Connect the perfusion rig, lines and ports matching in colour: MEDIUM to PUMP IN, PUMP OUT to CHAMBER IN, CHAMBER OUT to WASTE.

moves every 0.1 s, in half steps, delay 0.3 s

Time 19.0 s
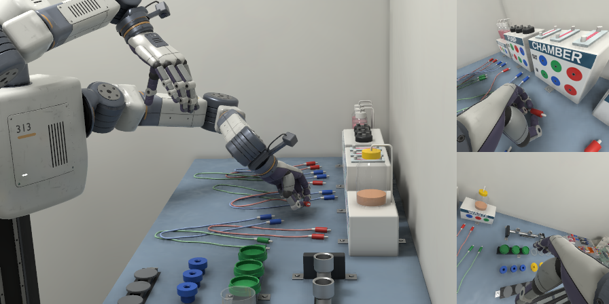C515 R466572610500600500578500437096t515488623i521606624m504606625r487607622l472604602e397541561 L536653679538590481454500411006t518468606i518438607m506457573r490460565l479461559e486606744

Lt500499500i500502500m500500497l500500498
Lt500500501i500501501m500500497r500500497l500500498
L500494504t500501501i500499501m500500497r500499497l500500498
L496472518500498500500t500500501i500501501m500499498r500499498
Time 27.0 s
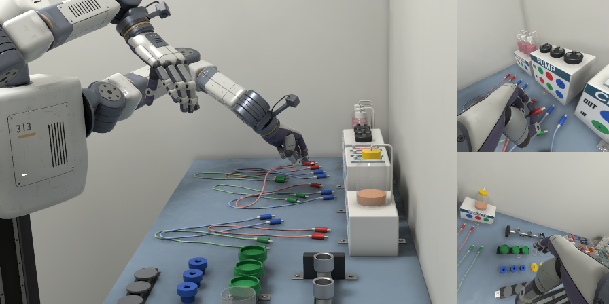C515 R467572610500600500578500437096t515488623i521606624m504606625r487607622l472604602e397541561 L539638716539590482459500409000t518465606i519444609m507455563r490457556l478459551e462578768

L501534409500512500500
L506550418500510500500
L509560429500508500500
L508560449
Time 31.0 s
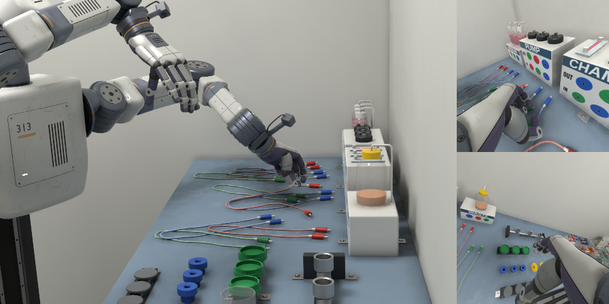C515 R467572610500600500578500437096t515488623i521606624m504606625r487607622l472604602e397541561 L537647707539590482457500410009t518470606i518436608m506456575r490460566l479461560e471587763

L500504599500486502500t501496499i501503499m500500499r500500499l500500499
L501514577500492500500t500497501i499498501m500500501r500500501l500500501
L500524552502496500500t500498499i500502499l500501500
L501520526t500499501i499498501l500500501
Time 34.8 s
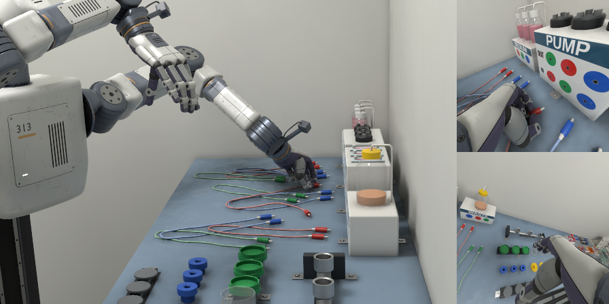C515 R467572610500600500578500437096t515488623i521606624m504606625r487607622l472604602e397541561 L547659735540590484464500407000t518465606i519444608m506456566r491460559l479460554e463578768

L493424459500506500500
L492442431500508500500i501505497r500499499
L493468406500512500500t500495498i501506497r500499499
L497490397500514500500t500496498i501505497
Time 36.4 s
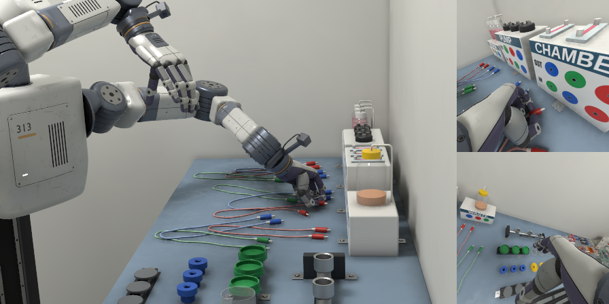C515 R467572610500600500578500437096t515488623i521606624m504606625r487607622l472604602e397541561 L546658693536590478448499414001t518466606i519444608m506455563r490457556l478458551e479600755

Lt500508502i499491500m500501505r500501502l500500502
Lt500502500i499493500m500500506r500502506l500502505
Li499496500m500500506r500501505l500501503
L500498500i499500500m500500506r500501503l501503504
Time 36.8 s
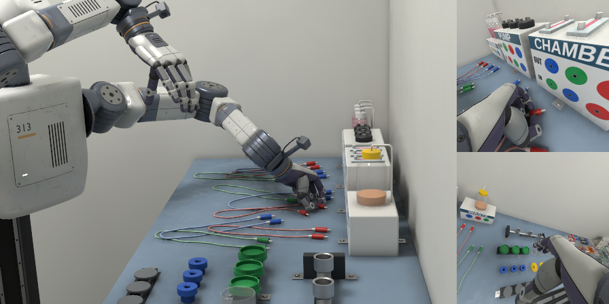C515 R467572610500600500578500437096t515488623i521606624m504606625r487607622l472604602e397541561 L546659693536590478448499414006t518469606i519442608m506455563r490457556l478458551e479600755

L500490502m500501505r500500502l501501504
L498484502t499506500i499494500r500500502
L498488502t497512501i498487500r500500502
Lr500500502l500500501
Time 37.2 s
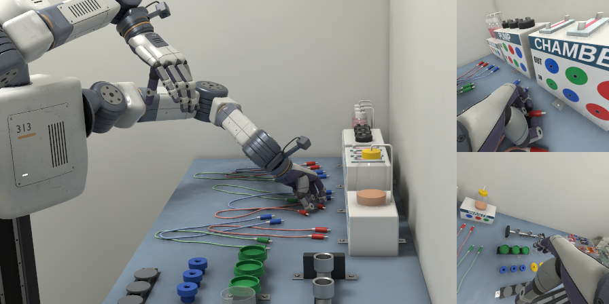C515 R467572610500600500578500437096t515488623i521606624m504606625r487607622l472604602e397541561 L546659693536590478449499414011t518471606i518435608m506456570r490459561l478460555e479600755

Lt499507500r500500502
L500500498
Lr500500502
L500496500r500501501
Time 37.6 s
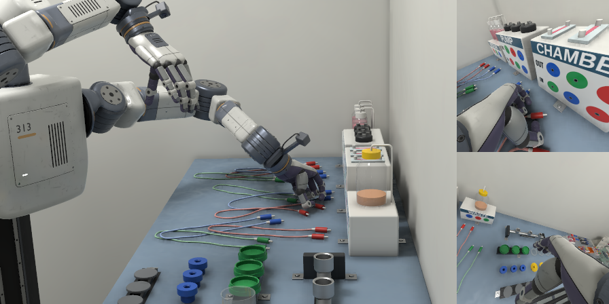C515 R467572610500600500578500437096t515488623i521606624m504606625r487607622l472604602e397541561 L545657694537590478449500414025t516481607i516425608m506457574r490459564l479461559e478599755

L496486503
L489472507
L483460510
L480456514
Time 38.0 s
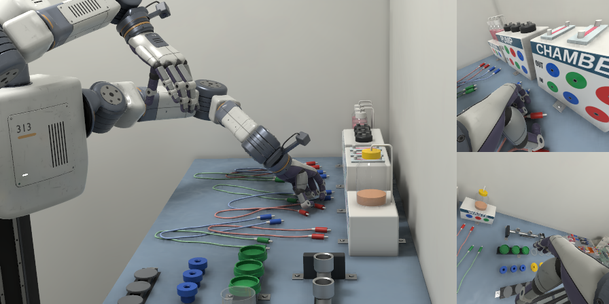C515 R467572610500600500578500437096t515488623i521606624m504606625r487607622l472604602e397541561 L545656694536590478449499414029t516483607i516422608m506457574r490460566l478461559e478599755

L485470508
hold
hold
hold
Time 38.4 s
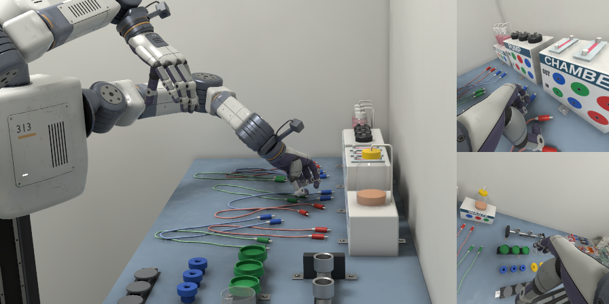C515 R467572610500600500578500437096t515488623i521606624m504606625r487607622l472604602e397541561 L542648696537590478449500414029t516483607i516422608m506457574r490460566l478461559e476595758

hold
L488498531500496500500t501495500i501505500
L476498564500492500500t501488500i501511500
L467498587500490500500i501512500
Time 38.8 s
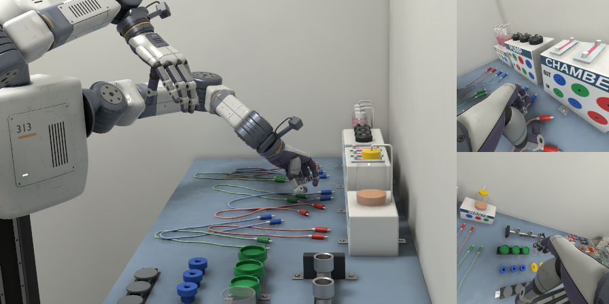C515 R467573610500600500578500437096t515488623i521606624m504606625r487607622l472604602e397541561 L542648696536590478449499414029t516483607i516422608m506457574r490460566l479461559e476594758

L462498594500490500500t501491500i501511500e437424541
L462498598502490500500i501505500
L462498598500488500500i501504500
L462498598500488502500t500502500i501502499
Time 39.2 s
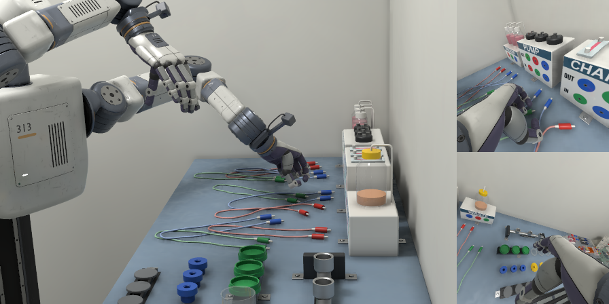C515 R467572610500600500578500437096t515488623i521606624m504606625r487607622l472604602e397541561 L536648709538590480453500411013t517473607i517433608m506457574r490460566l479461559e469584764

L462498598500488502500t500502499i501505498m500500499r500500499l500500499
L462498598500488500500t500500499i500501499m500500501r499500500l501500500
L462498598500488500500t500497499i500503499m500500499r500500499l500500499
L462498598502490500500t500497500i499498501m500500501r500500501l500500501
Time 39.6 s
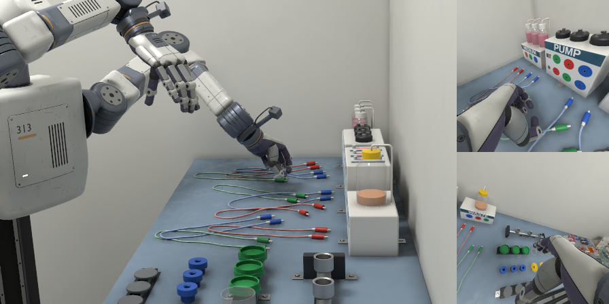C515 R467572610500600500578500437096t515488623i521606624m504606625r487607622l472604602e396541561 L528647730539590483461500408009t517471607i518438608m506457574r490460566l479461559e454568770

L462502594502490500500t500498500i500501500m500499500r500499500l500499500
L471514573i499498501r500500501l500500501
L480524552500496500500
L491520527
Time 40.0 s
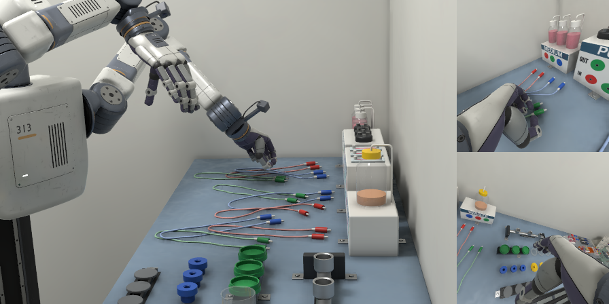C515 R467572610500600500578500437096t515488623i521606624m504606625r487607622l472604602e396541561 L520647751541590487468500405006t517469606i518440607m506457574r490460566l478461559e440556772

hold
Ll501500500
hold
L502502498
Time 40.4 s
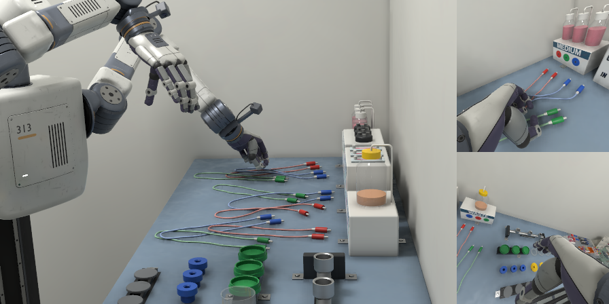C515 R467572610500600500578500437096t515488623i521606624m504606625r487607622l472604602e396541561 L516651760541590487471500404006t517468606i518438608m506456574r490460566l478461560e434554772

L515514496
L525526495
L527534493500502502500
L521534495
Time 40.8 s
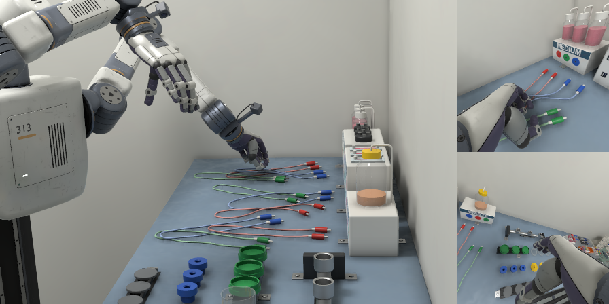C515 R467572610500600500578500437096t515488623i521606624m504606625r487607622l472604602e396541561 L516651760541590488471500404006t517468606i518438608m506456574r490460566l479461560e434554772

L513528496
L506520499
L502512498
Lt500500501
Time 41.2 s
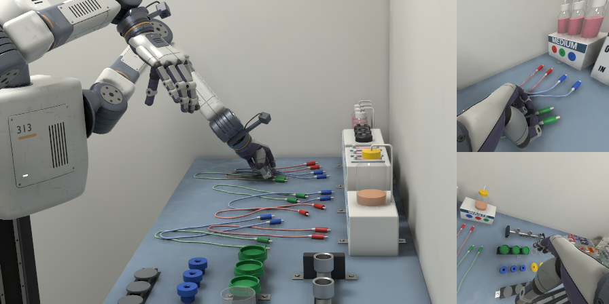C515 R467573610500600500578500437096t515488623i521606624m504606625r487607622l472604602e396541561 L521658759540591487470500405006t517468606i518438608m506456574r490460566l479461560e441559773

hold
L502504500t500496501i501505500
hold
Li501505500
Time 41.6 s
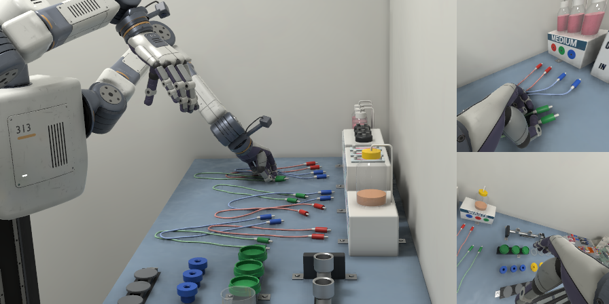C515 R466572610500600500578500437096t515488623i521606624m504606625r487607622l472604602e396541561 L522659759540591487470500405006t518468606i518438608m506456574r490460566l479461560e443561773

Lt499498500i500505500
Lt499498500i500505500
Li500505500
Lt500503500i501505499
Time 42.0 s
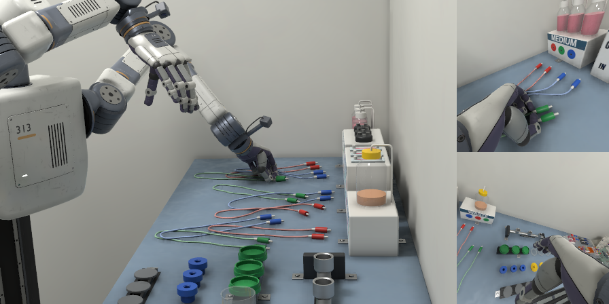C515 R467572609500600500578500437096t515488623i521606624m504606625r487607622l472604602e396541561 L522660759540591487470500405000t518464606i519443608m506456574r490460566l479461560e443561773

Lt500499499i501502498r500500499
Lt500496498i501504497m500500498r500500498l500500498
Lt500493497i501505496m500500497r500500497
Lm500500497r500500497l501500497
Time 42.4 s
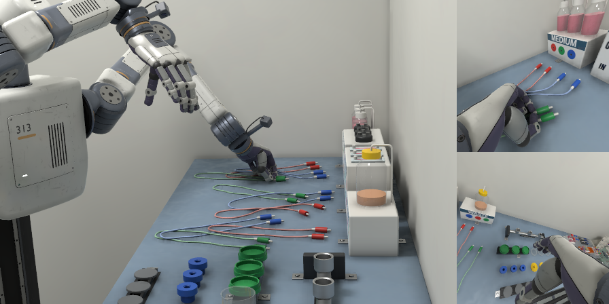C515 R467572610500600500578500437096t515488623i521606624m504606625r487607622l472604602e396541561 L522660759540591487470500405000t518465606i519448608m506456574r490460566l479461560e443561773

Lt500494498m500500497r500500497
Lm500500497r500500497l501499497
Lm500500497r500500497
Lm500500497r500500497l500500498
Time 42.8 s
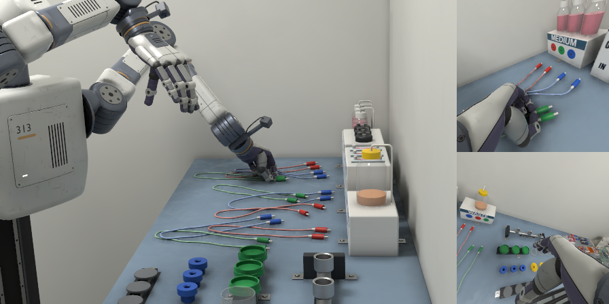C515 R467572609500600500578500437096t515488623i521606624m504606625r487607622l472604602e396541561 L522660759540591487470500405000t518463605i519448607m506456571r490460563l479461557e443561773

Lm500500497r500500497l500500498
L500498502
L500480502m500500497r500499498l500499498
L502458502
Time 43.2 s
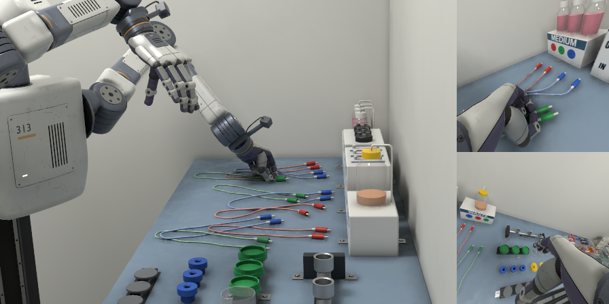C515 R467572609500600500578500437096t515488623i521606624m504606625r487607622l472604602e396541561 L522660759540591487470500405000t518463606i519448607m507456567r490460560l479460554e443561773

L504440515500496500500
L510438533500492500500i501506497m500499498r499499499l500499499
L520458563498488502500
L530484586498486502500
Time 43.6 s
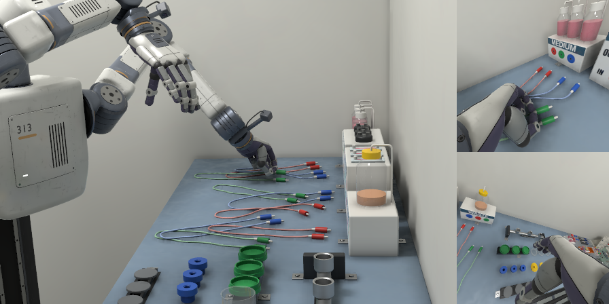C515 R467573610500600500578500437096t515488623i521606624m504606625r487607622l472604602e396541561 L522654759540591487470500404000t518463606i519448607m507456564r490459558l479460552e441559773

L539498593498482502500t500494497r500499499l500499499
L550500589498480502500
L571500565498480502500
L586500539498482502500
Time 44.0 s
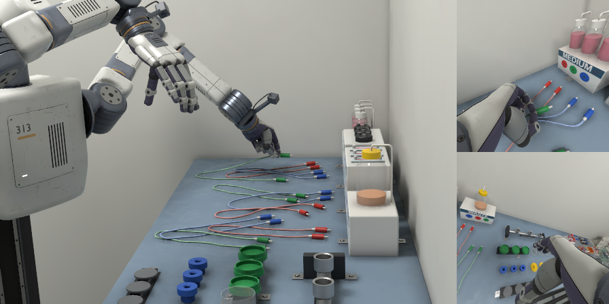C515 R467572610500600500578500437096t515488623i521606624m504606625r487607622l472604602e396541561 L527647774540591490479498402000t518463606i519448608m507455562r490459557l478459551e437555772

L584508518500484502500
L574514507500488502500
L563516500
L553512496
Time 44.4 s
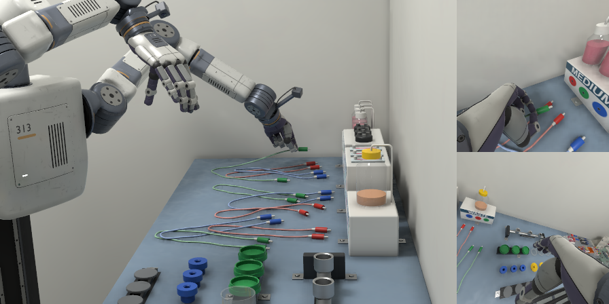C515 R467572610500600500578500437096t515488623i521606624m504606625r487607622l472604602e396541561 L542647786540591493493496400000t518463606i519448608m507455562r490458556l478458551e447561771

L545510493
L541508493
L525506497
L508502499
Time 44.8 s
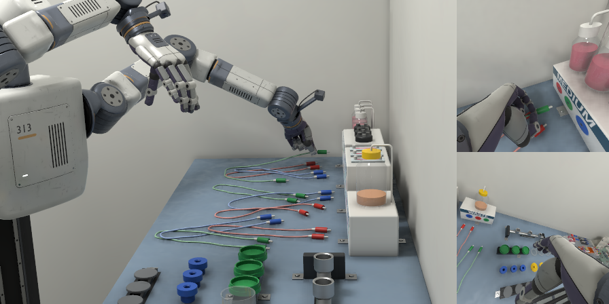C515 R467572610500600500578500437096t515488623i521606624m504606625r487607622l472604602e396541561 L554650786539592495497496400000t518463606i519448608m507455562r490458556l478458551e458571769

L500498500
hold
hold
hold
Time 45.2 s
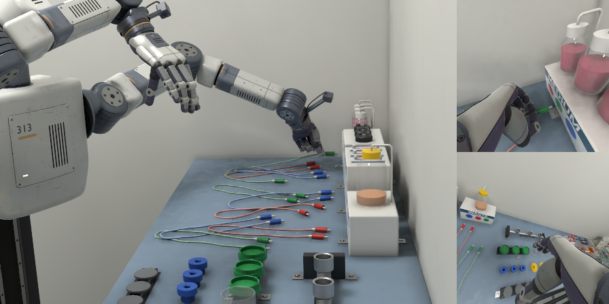C515 R467572610500600500578500437096t515488623i521606624m504606625r487607622l472604602e396541561 L559651786539592495497496400000t518463606i519448608m507455562r490458556l478458551e462575768

hold
hold
L506500499
L514500498
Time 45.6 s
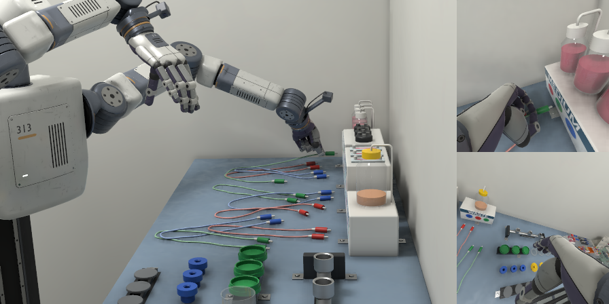C515 R467573610500600500578500437096t515488623i521606624m504606625r487607622l472604602e396541561 L559651786540592495497496400000t518463606i519448608m507455562r490458556l478458551e462575768

L517500496
L514500498
L516500498
L518500498
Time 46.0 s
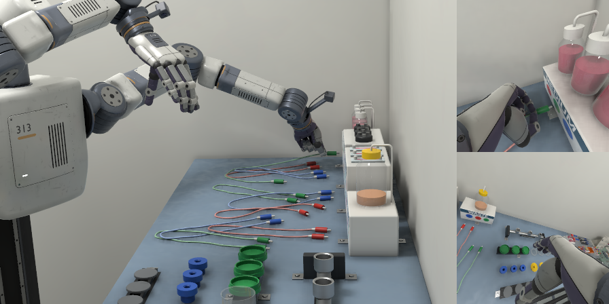C515 R467572610500600500578500437096t515488623i521606624m504606625r487607622l472604602e396541561 L561651785540592495497496400000t518463606i519448608m507455562r490458556l478458551e463577768

L514500498
hold
hold
hold
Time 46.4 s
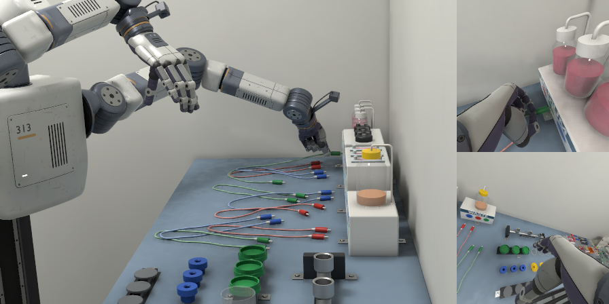C515 R466572610500600500578500437096t515488623i521606624m504606625r487607622l472604602e396541561 L563651785539592495497496400000t517463606i519448608m507455562r490458556l478458551e465579767

hold
L506502497500500500500
hold
hold
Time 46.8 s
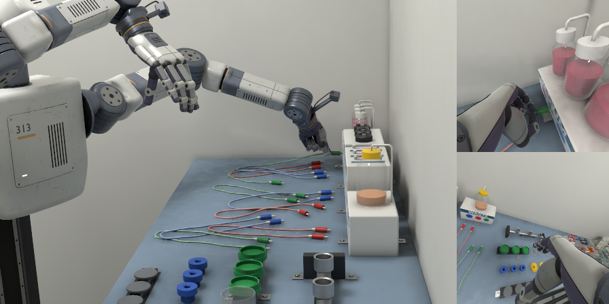C515 R466572610500600500578500437096t515488623i521606624m504606625r487607622l472604602e396541561 L564650786540592495497496400000t516463606i519448608m507455562r490458556l478458551e465580766

hold
hold
L511502493
L515504490
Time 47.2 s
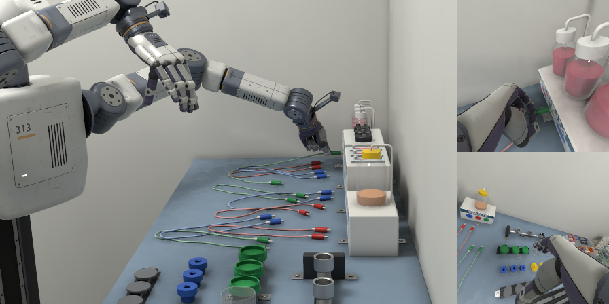C515 R466572610500600500578500437096t515488623i521606624m504606625r487607622l472604602e396541561 L564650786539592496497497400000t516463606i519448608m507455562r490458556l478458551e465580766

L520504486
L522504489
L521504491
hold
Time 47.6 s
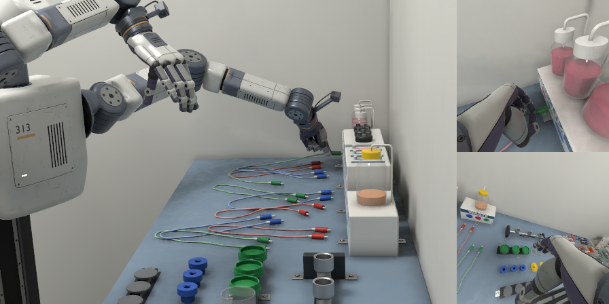C515 R466572610500600500578500437096t515488623i521606624m504606625r487607622l472604602e396541561 L564651785539592496498497400000t516463606i519448607m507455562r490458556l478458551e466581766

hold
hold
hold
hold
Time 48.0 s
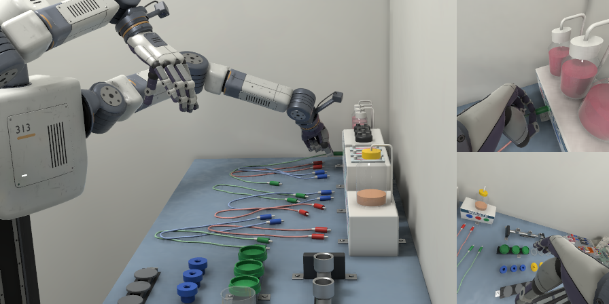C515 R466572610500600500578500437096t515488623i521606624m504606625r487607622l472604602e396541561 L565651785539592496498497400000t516463606i519448607m507455562r490458556l478458551e467582766

L509502495
L504500499
L502500500
L500500502
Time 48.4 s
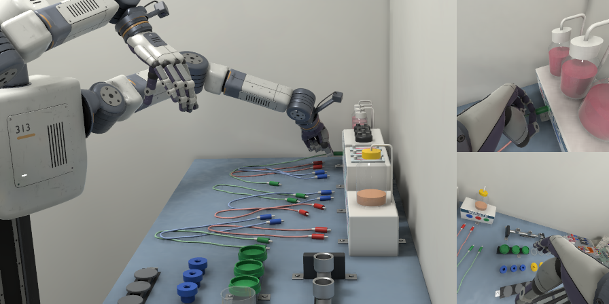C515 R466572610500600500578500437096t515488623i521606624m504606625r487607622l472604602e396541561 L565651785540592496498497400000t516463606i519447607m507455562r490458556l478458551e467582766

L498500502
hold
Lt502496498i501505498r500499500
Lt501496498
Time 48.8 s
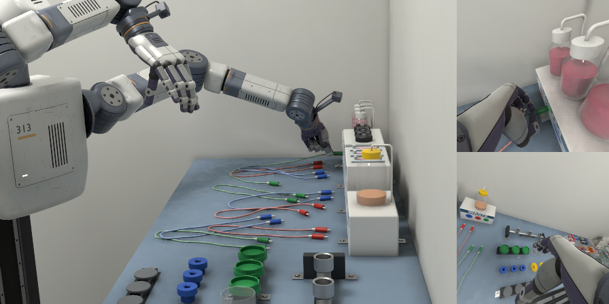C515 R467572609500600500578500437096t515488623i521606624m504606625r487607622l472604602e396541561 L565651785540592495497496400000t517463606i519448608m507455562r490458556l478458551e466581766

Lm500500501
Lt501495498
L500500500
hold
L502500498t501496498i500503498m500501501r500500501l501501501
Lt501499499i500498499m500501505r500502503l500500503
Lt501503500i499492500m500502508r500502506l501502506
